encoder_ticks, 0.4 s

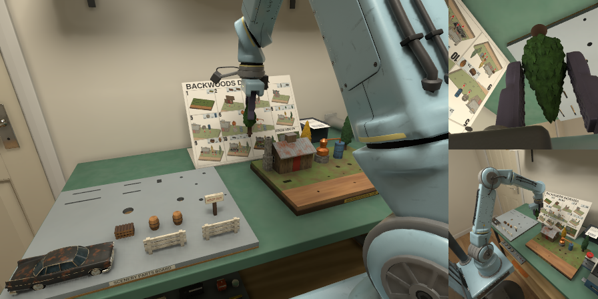R joints -17 25 -26 97 -3 70 70, 559 -3 210, 2 5 -100, -97 25 -1, 34. Torso joints 518. Base. Camera -37 244 370, 88 -26 -39, -29 -96 -3
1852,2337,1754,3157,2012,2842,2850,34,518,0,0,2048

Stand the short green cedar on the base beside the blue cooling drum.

1965,2331,1739,3122,1987,2903,2715,32,518,0,0,2048
